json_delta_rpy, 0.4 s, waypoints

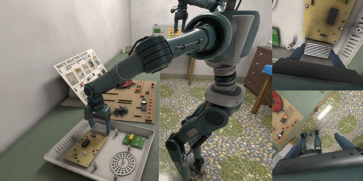R 361 -208 1185, 0 0 -100, 0 -100 0, 110. L 326 590 812, 0 0 -100, 93 37 0, 79. Base. Camera -131 849 1275, 58 -66 -47, -75 -66 -1

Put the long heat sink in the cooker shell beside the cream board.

{"right": {"position": {"x": 0.0, "y": -0.2, "z": -0.1}}, "left": {"position": {"x": -0.1, "y": -1.1, "z": -0.6}, "rotation": {"roll": -0.2, "pitch": 0.2, "yaw": 0.0}, "grip": 0.82}}
